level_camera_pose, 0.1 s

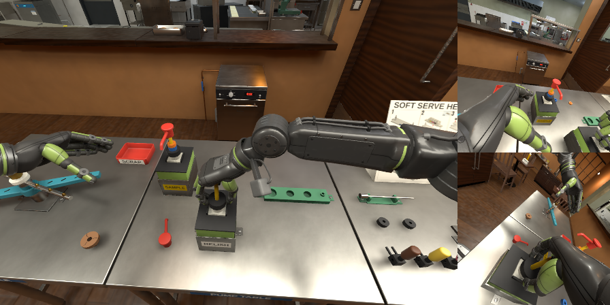R -30 411 274, -1 100 0, -100 -1 8, 40, tips 15 17 125, 24 73 125, 6 72 126, -10 40 66, -21 39 59. L -302 320 320, 76 64 11, 15 0 -99, 96, tips 15 12 123, 21 -106 124, 4 -106 125, -13 -107 122, -28 -104 102. Base. Head 11 43. Camera 1435, 0 68 73, 100 0 0
R493603318499600500400499508040t500500500i500500500m500500500r500500500l500500500 L424580330576564511515500401096t500500500i500500500m500500500r500500500l500500500 B500500500 E500500

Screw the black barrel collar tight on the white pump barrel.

R493603319499600500400499508023t501519497i499493499m500495498r500500497l501500497
